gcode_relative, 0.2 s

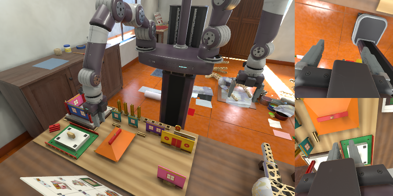R 532 -202 903, 2 -1 -100, 100 -1 2, 26. L 165 375 983, 1 1 -100, 0 -100 -1, 94. Base. Camera 889 198 1384, -75 -33 -58, -41 91 1

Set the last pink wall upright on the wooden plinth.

T1 G91 G1 X15.5 Y51.5 Z-9.9 A0.0 B-0.3 C-0.1 S26.0
